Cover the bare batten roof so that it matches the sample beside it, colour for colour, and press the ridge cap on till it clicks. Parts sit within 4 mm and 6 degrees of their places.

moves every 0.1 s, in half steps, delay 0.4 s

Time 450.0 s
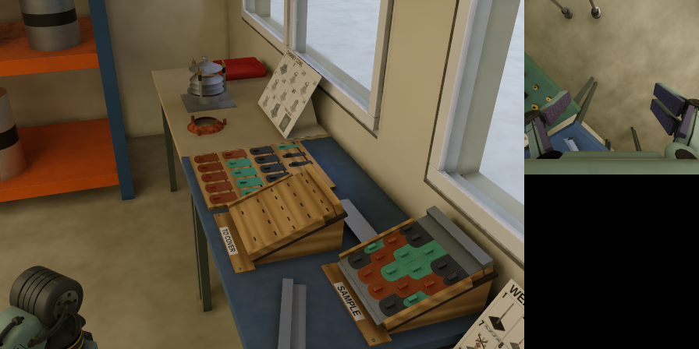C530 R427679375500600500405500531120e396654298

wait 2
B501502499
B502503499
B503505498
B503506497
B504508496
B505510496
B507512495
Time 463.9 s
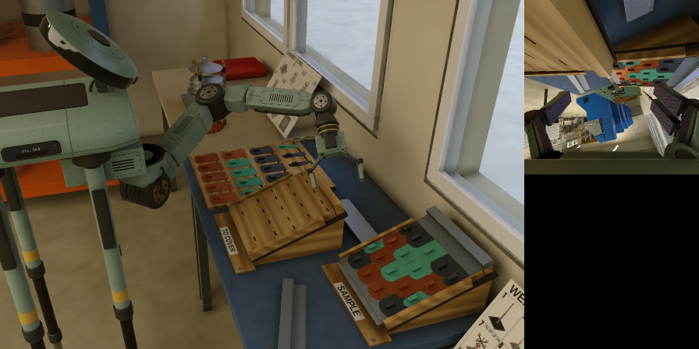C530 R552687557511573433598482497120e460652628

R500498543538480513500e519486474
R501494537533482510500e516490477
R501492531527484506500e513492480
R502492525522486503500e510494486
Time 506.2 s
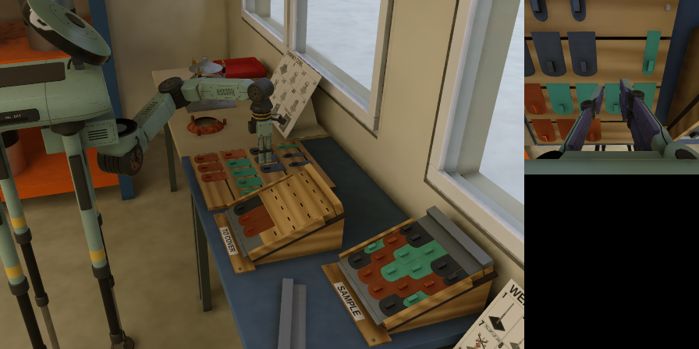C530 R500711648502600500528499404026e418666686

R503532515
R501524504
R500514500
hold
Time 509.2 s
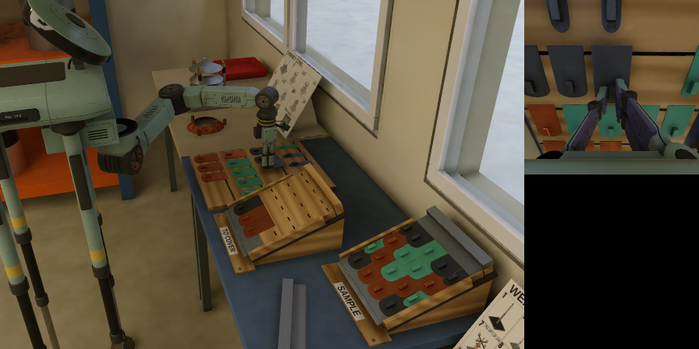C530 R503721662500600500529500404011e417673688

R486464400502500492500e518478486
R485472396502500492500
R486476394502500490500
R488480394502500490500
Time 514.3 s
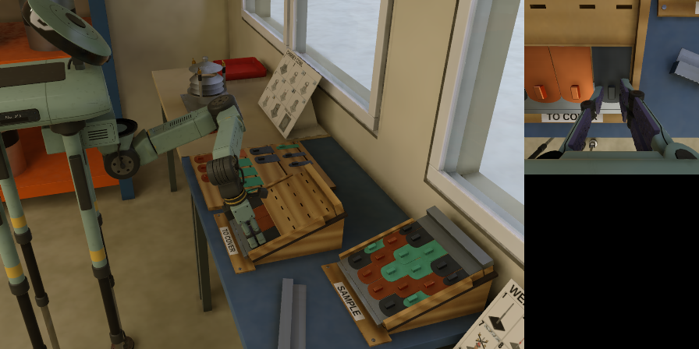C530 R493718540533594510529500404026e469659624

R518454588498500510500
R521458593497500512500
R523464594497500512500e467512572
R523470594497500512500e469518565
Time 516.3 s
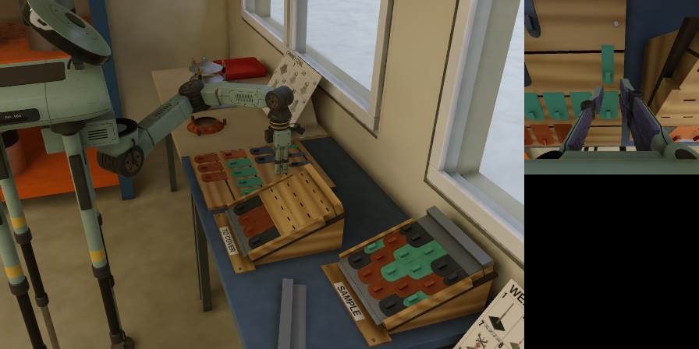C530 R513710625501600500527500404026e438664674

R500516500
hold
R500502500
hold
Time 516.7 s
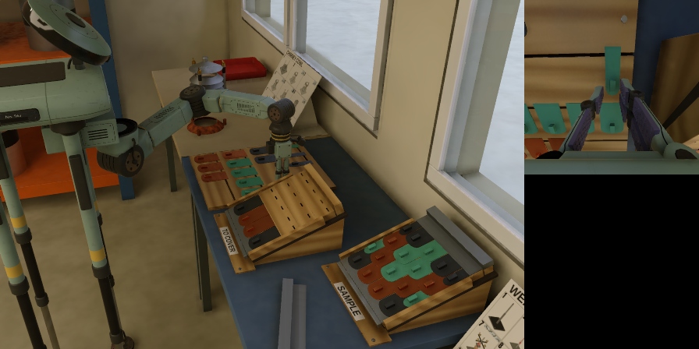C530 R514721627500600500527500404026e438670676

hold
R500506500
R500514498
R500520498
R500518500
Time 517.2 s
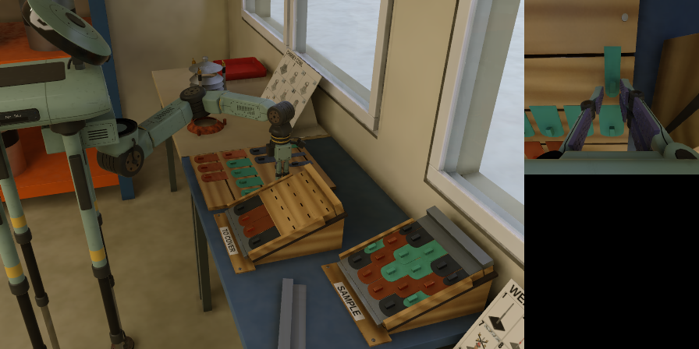C530 R514722627500600500527500404026e438671676

R500514500
R500510500498500500500
hold
R500502500
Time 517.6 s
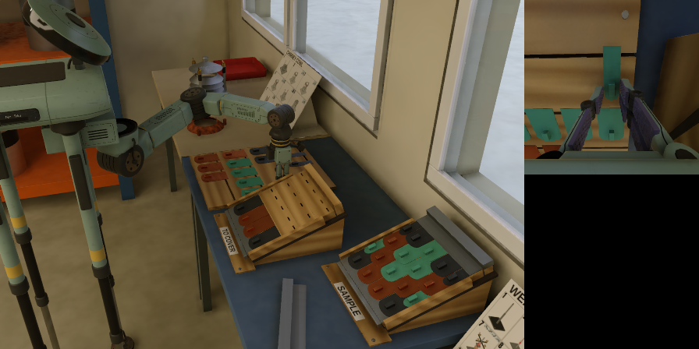C530 R514726627500600501527500404026e438673676

hold
hold
R500500500500500500474
hold
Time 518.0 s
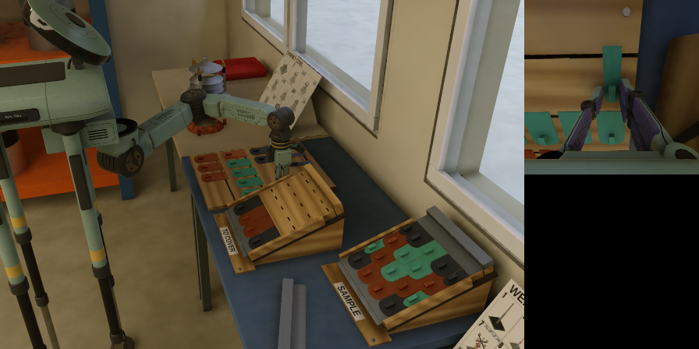C530 R514727627500600500527500404026e438674677

hold
hold
hold
hold
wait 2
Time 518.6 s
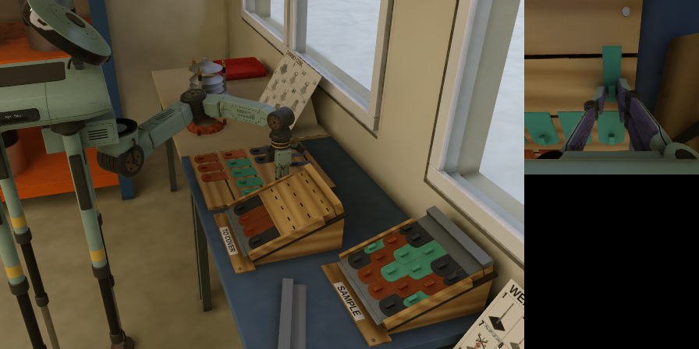C530 R514727627500600500527500404012e438674677

R500494500
R500480500
R500462500
R499444498
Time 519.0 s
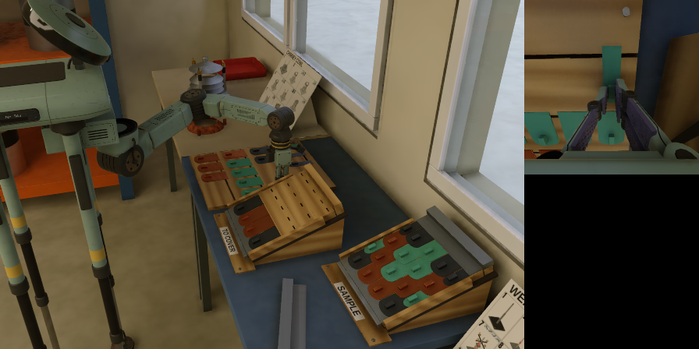C530 R514727627500600500527500404011e438674677

R494428490502500499500
R487414478504500493500
R472416461505500487500
R460432443506498481500
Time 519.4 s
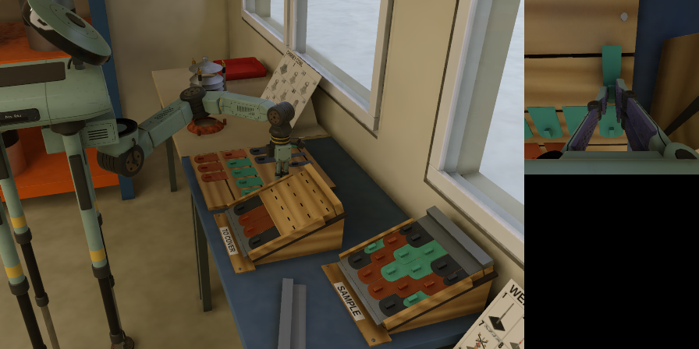C530 R514720627500600500527500404011e438670676

R453456429505498479500e482470500
R447474420505500479500
R445494419506500481500
R447508420506498481500e505478487
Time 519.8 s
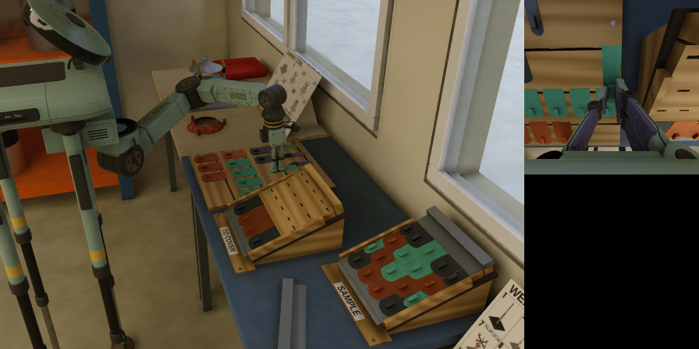C530 R509704621508600503527501404011e436662675

R453518427504498482500e526510487
R461524438503500488500e534520485
R471528450501500494500e531510481
R483530465500500498500
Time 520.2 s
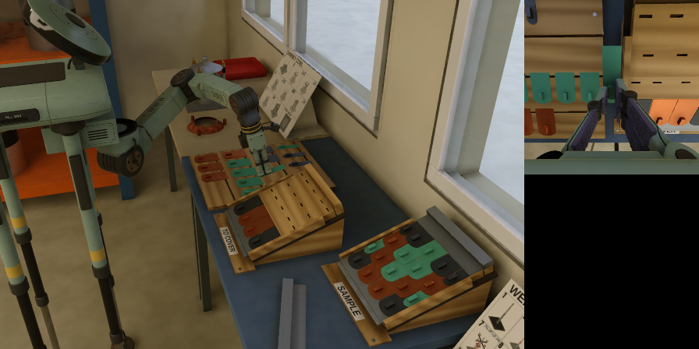C530 R497700604525597508528501404011e433655674

R492530480
R501524494
R504514501
hold
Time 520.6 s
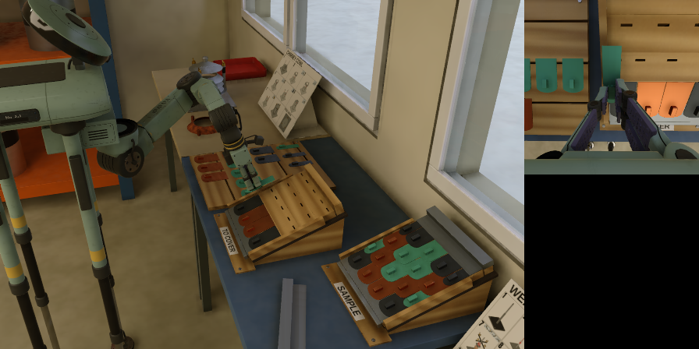C530 R489706590533594511529501404011e440656669

hold
R500500500
hold
hold
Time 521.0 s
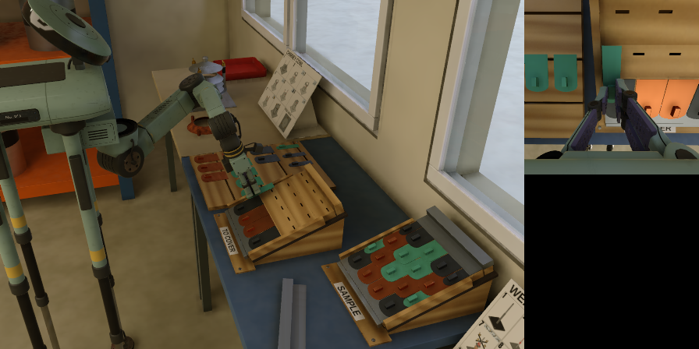C530 R490710590532594510529501404011e441657669

R502504500
R504508501
R504512501498500500500
R504512501
R504510501
hold
R502502500
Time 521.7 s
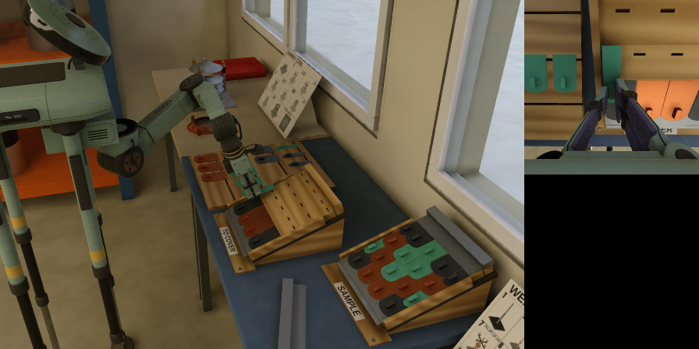C530 R490711590532594510528500404011e441658669

hold
hold
hold
R500500500500500500515
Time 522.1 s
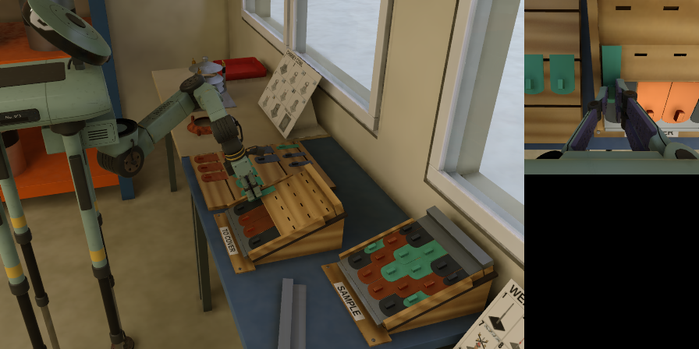C530 R491713590533594509529500404011e441659670

hold
hold
hold
hold
hold
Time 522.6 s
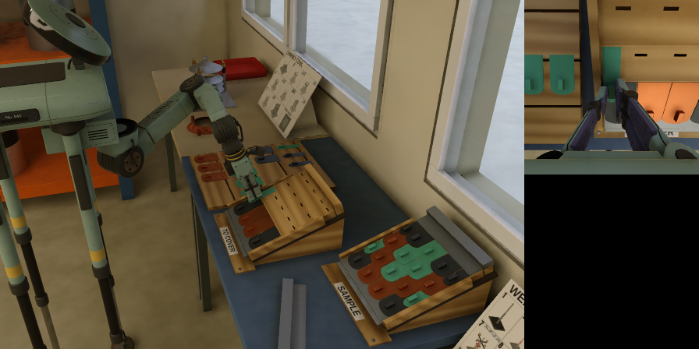C530 R491713590533594509529500404016e441659670

R496494499
R492484498
R484476509
R471478528500500502500
R458486550499500506500
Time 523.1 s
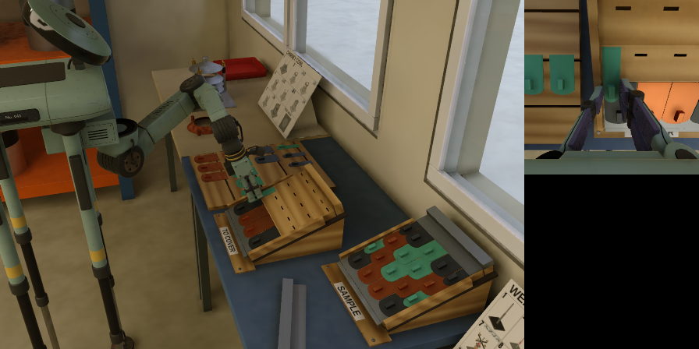C530 R491713590533594509529500404026e441659670

R448496566497500512500
R441504579496500516500
R440508581496500516500e419544555
R440512581496500518500
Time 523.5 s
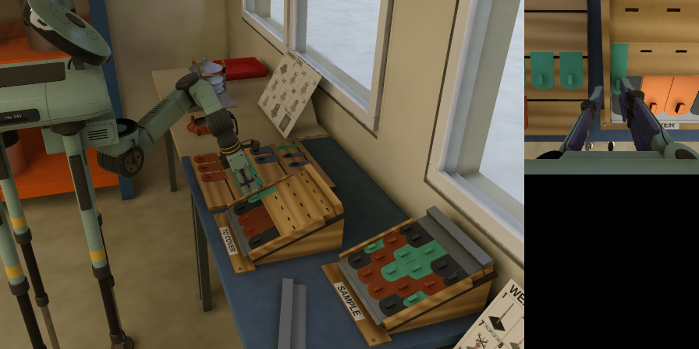C530 R486708594532594509528500404026e437658672

R442516581495500519500e403522539
R442518583495500519500e390506530
R442518581496500518500
R445520579496500518500e400514516
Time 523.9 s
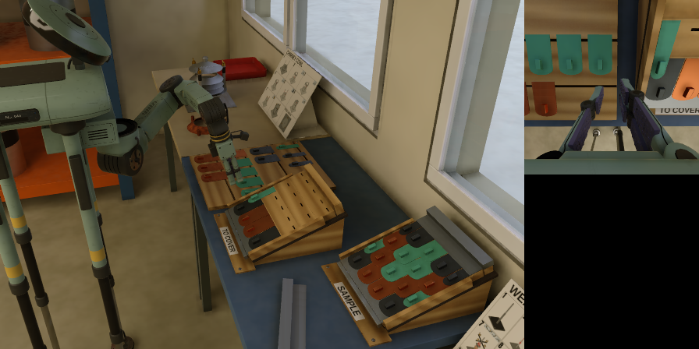C530 R474709611522597506528500404026e420664684

R450522575496500516500e404500506
R454522567497500514500e419508502
R459524560498500510500e428514500
R468526548501500506500e438496494
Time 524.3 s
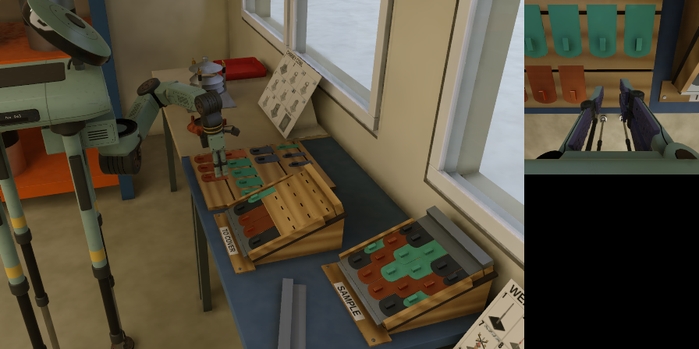C530 R460713631508600502528500404026e392670693

R475524535e451488491
R485522521e470498495
R493520511
R497514503
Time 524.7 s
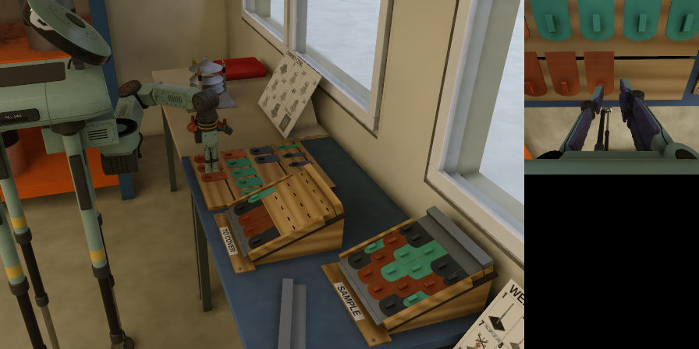C530 R452718643501600499528499404026e379672693

R500506500
hold
hold
hold
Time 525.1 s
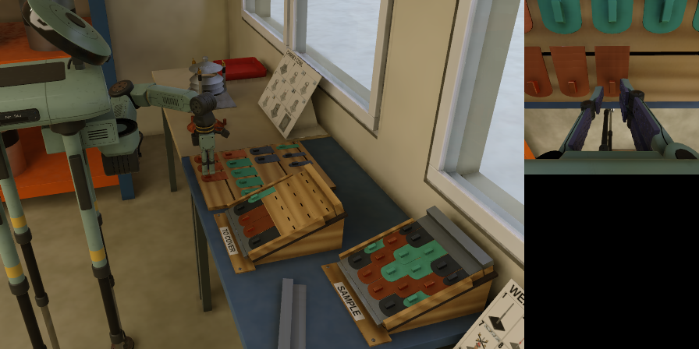C530 R449723647500600500528500404026e371672692

R500506498498498500500
R501514496
R500518498
R502518500
R502514500
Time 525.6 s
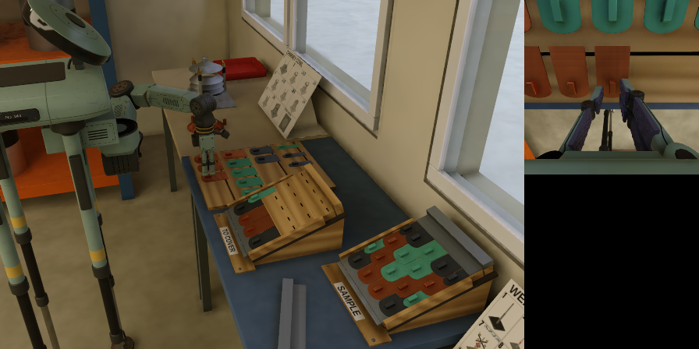C530 R449723647500600500528500404026e371672692

R500510500
R500506500
hold
R500500500
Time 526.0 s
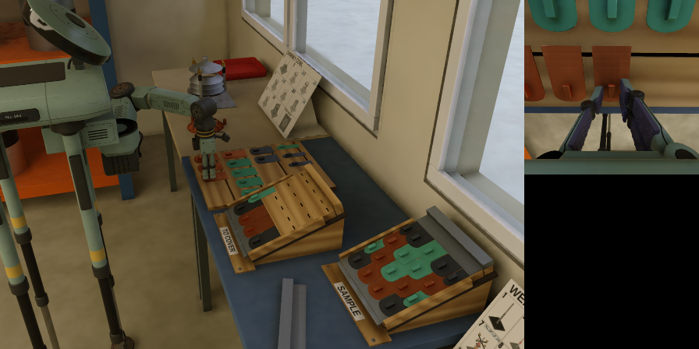C530 R449727647500600500529500404026e371674692

hold
R500500500500500500474
hold
R500500500
hold
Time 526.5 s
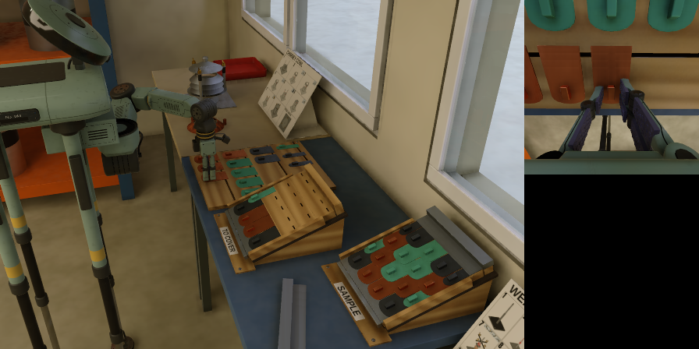C530 R449728647500600500529500404026e371674693

hold
hold
R500498500
R500486500
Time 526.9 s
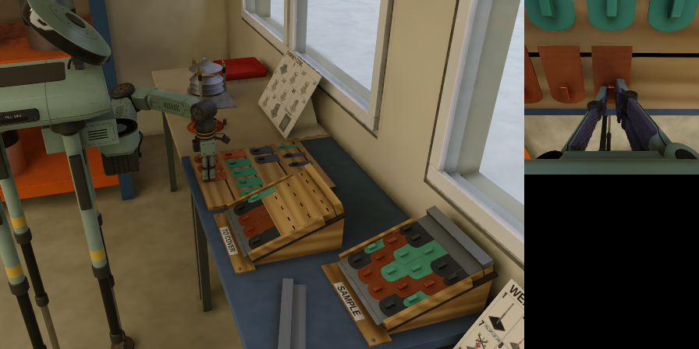C530 R449728647500600500529500404012e371674693

R500472500
R504454493
R511444480
R527448455500500498500
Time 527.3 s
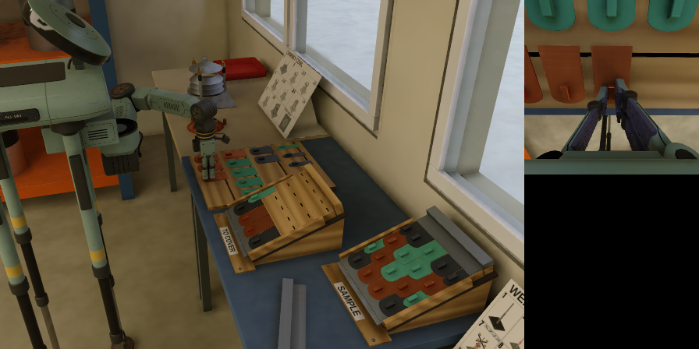C530 R449728647500600500529500404011e371674693

R543458432501500494500
R552466418504500491500
R555472414503500486500
R555478414504500484500e591464480
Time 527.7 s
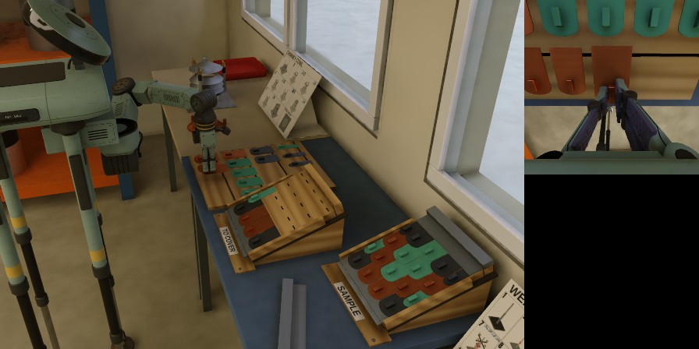C530 R451717644501600500529500404011e374669692

R555480412504500482500e605488481
R555484412504500482500e608496476
R557486413504500482500e614502467
R557490413504500482500e607492455
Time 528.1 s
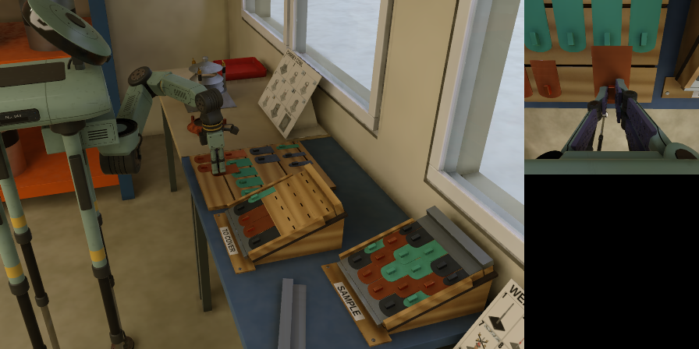C530 R462710626508600503529501404011e392658689

R557492413504500484500e604494448
R554492416504500484500e600500443
R554496420504502484500e588496440
R547500431503502488500e579510444
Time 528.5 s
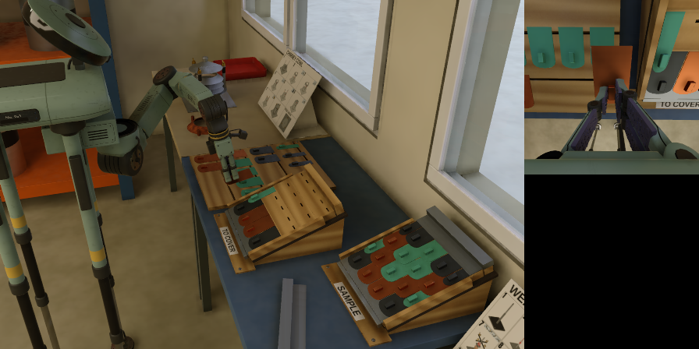C530 R475707604522597507529501404011e422655680

R540504442502500492500e567520452
R535512457e548516462
R528516469e529504472
R518516484e515504487
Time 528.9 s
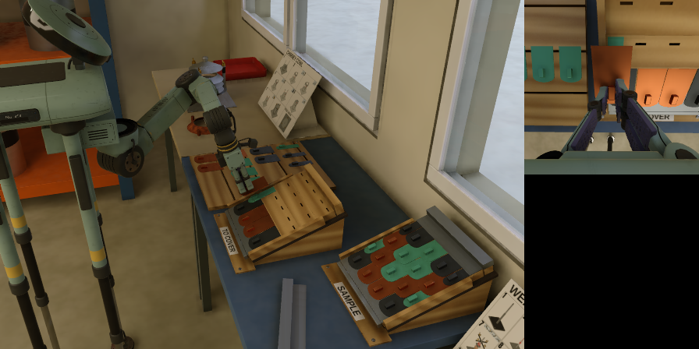C530 R487706586531595510528501404011e442655667

R509516496
hold
hold
R500500500
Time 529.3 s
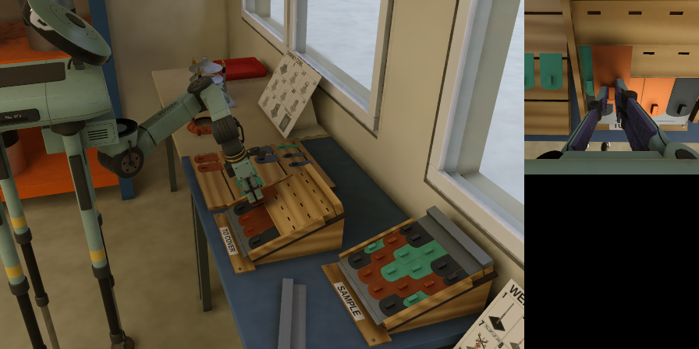C530 R492708579532594510529501404011e449657661

hold
hold
hold
R501502502
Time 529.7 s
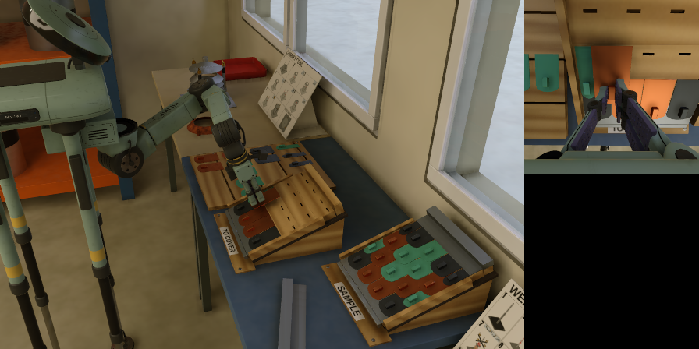C530 R493710579533594510529500404011e450658660

R503508503
R506512501498500501500
R506514501
R505512503500500500500
R504510501
hold
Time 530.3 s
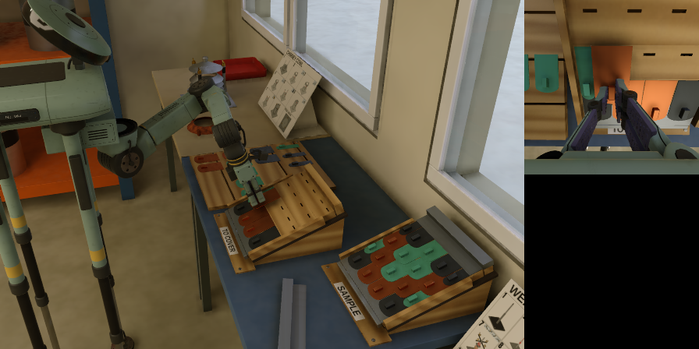C530 R494711579532594510529500404011e450659661

R500502500
hold
hold
R500500500500500500515
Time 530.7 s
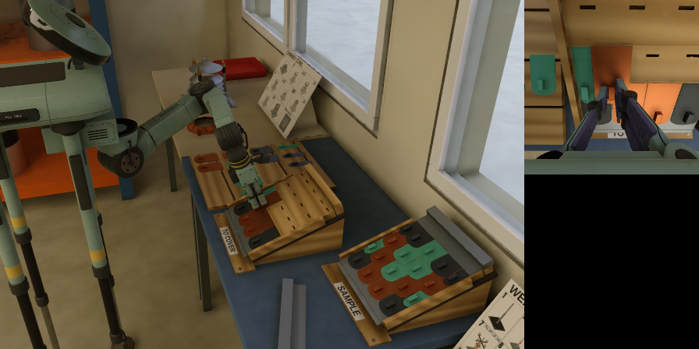C530 R495714580532594509529500404011e450660661

hold
hold
hold
hold
hold
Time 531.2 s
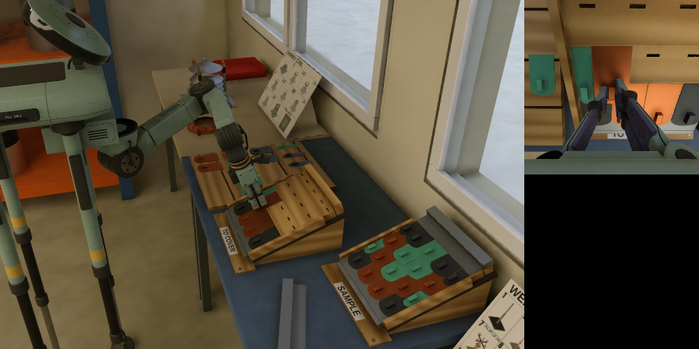C530 R495714580532594509529500404012e450660661

R500498500
R496488499
R492476500
R485468519500500502500
R484464543499500506500
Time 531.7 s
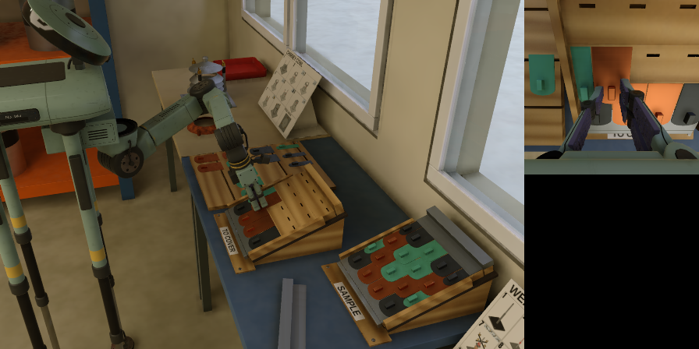C530 R495714580532594509529500404026e450660661

R482470568497500514500
R482480586493500521500
R484494597493500523500e443538561
R485506601494500525500e442538556
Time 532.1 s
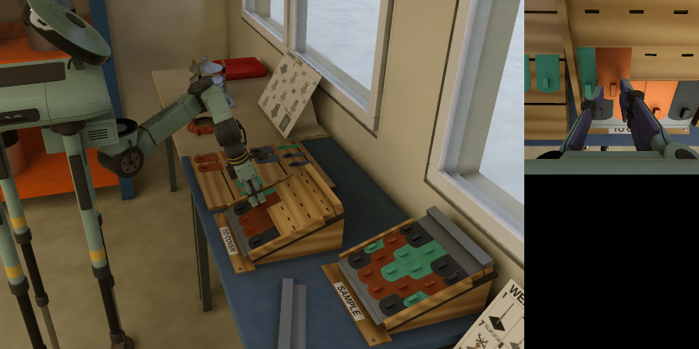C530 R492708583531595509529500404026e446658665

R486524593495500523500e439512541
R489538582495500521500e445508534
R492548562496500518500
R494556542497500514500
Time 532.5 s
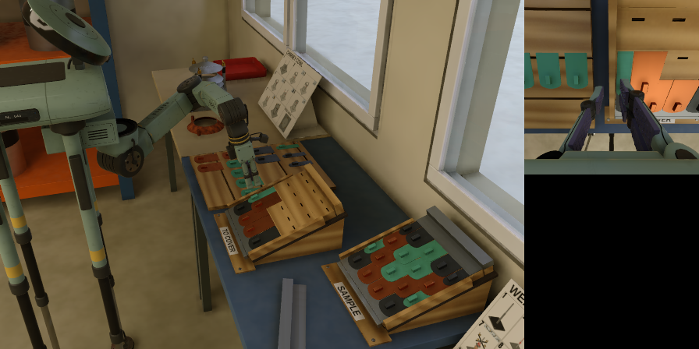C530 R489705602517598504528499404026e433664677

R497552522498500508500
R498544510
R499532504
R500522502
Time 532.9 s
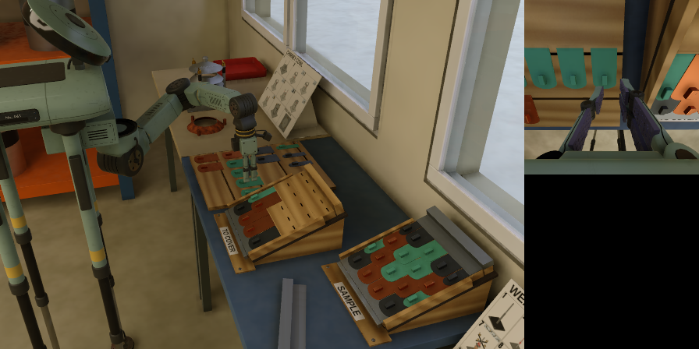C530 R487712616504600500528499404026e426667683

hold
hold
hold
R500508498
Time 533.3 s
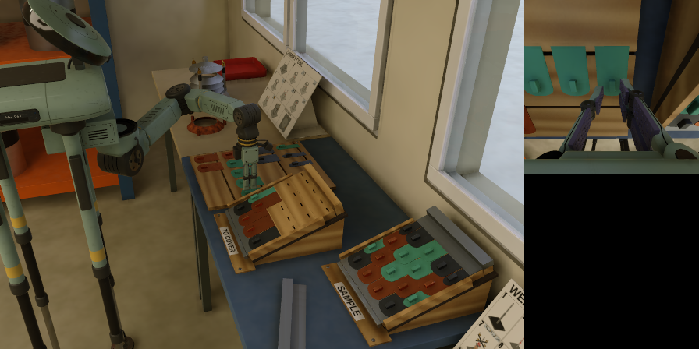C530 R486722620500600500528500404026e424672685

R500514498
R500518498
R500518500
R500516500
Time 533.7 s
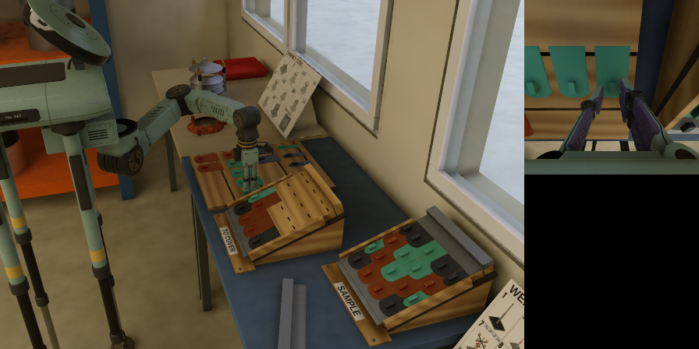C530 R486723620500600500528500404026e424673685

R500512500
hold
hold
hold
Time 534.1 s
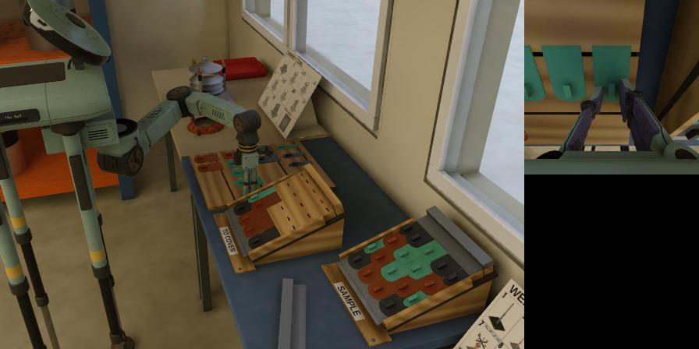C530 R486727619500600500528500404026e425675685

R500500500502500500474
hold
hold
hold
hold
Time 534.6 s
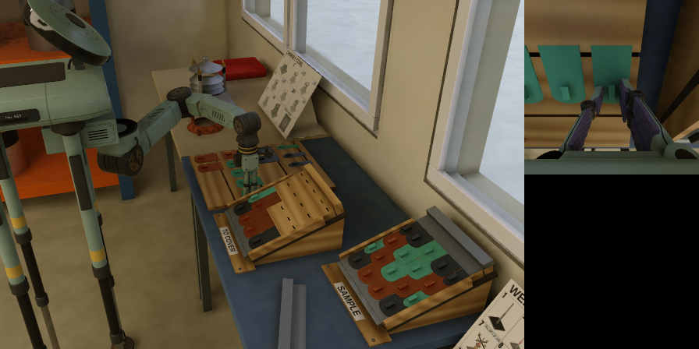C530 R486728619500600500528500404026e424675685

hold
hold
hold
R500492500
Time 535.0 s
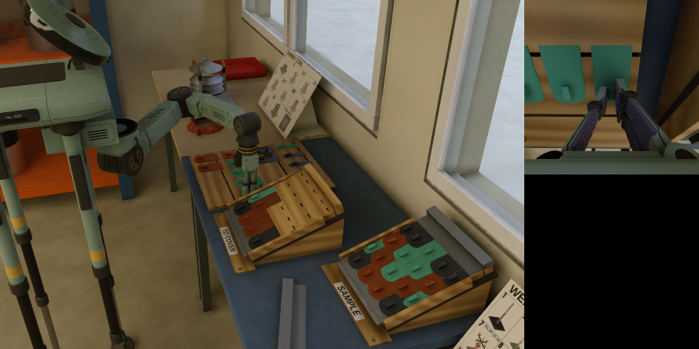C530 R486728619500600501528501404011e425675685

R500480500
R500464500
R500446498
R503428488500500498500
